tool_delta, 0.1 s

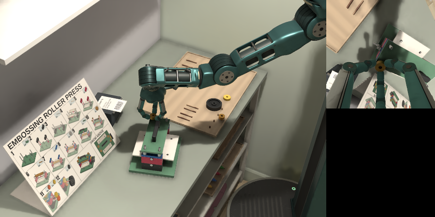R -25 1165 1330, 0 100 0, -20 0 -98, 24, tips 0 -21 151, 17 10 151, -18 10 151. Base. Camera 1303, 1 65 76, 100 -1 0

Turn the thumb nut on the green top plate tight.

R500500501500500488499t500500500i500500500m501499499 B500500500
